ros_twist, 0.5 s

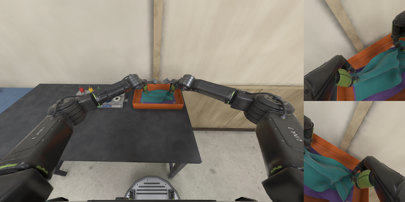R 659 -138 921, 15 15 -98, 99 -2 15, 0, tips 16 40 123, 18 55 124, 7 45 62, -10 43 56, -22 42 51. L 660 40 919, 14 -15 -98, -99 3 -14, 0, tips 14 -37 125, 16 -52 126, 6 -45 63, -11 -43 56, -22 -42 51. Base. Head 0 46. Camera 105 -1 1396, 69 0 -72, 0 -100 0

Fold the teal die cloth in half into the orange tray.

right_twist: {linear: {x: 0.048, y: -0.001, z: -0.038}, angular: {x: 0.00, y: 0.00, z: 0.00}}
right_gripper: {position: 0.000}
right_thumb: {thumb_x: 0.000, thumb_y: 0.000, thumb_z: 0.000}
right_index: {index_x: 0.000, index_y: 0.000, index_z: 0.000}
right_middle: {middle_x: 0.000, middle_y: 0.000, middle_z: 0.000}
right_ring: {ring_x: 0.000, ring_y: 0.000, ring_z: 0.000}
right_little: {little_x: 0.000, little_y: 0.000, little_z: 0.000}
left_twist: {linear: {x: 0.046, y: -0.002, z: -0.040}, angular: {x: 0.00, y: 0.00, z: 0.00}}
left_gripper: {position: 0.000}
left_thumb: {thumb_x: 0.000, thumb_y: 0.000, thumb_z: 0.000}
left_index: {index_x: 0.000, index_y: 0.000, index_z: 0.000}
left_middle: {middle_x: 0.000, middle_y: 0.000, middle_z: 0.000}
left_ring: {ring_x: 0.000, ring_y: 0.000, ring_z: 0.000}
left_little: {little_x: 0.000, little_y: 0.000, little_z: 0.000}
cmd_vel: {linear: {x: 0.000, y: 0.000}, angular: {z: 0.000}}
head: {pan: 0.00, tilt: 0.00}
